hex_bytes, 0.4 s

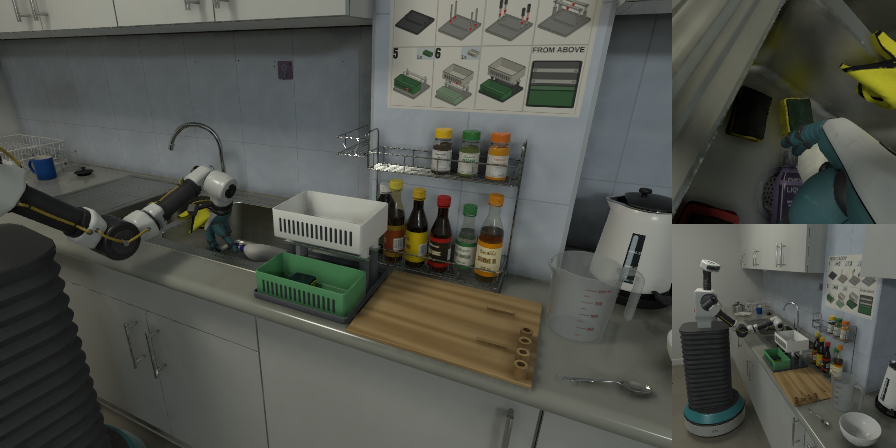R -352 573 1188, 32 95 -8, -72 29 62, 95, tips 15 -8 124, 24 102 125, 6 102 125, -10 41 66, -21 39 59. Base. Camera 1376, 0 38 92, 100 1 0

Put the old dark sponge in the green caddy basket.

9ECBD28755B28792BC045800800800800800800800800800800800800800800800800800800
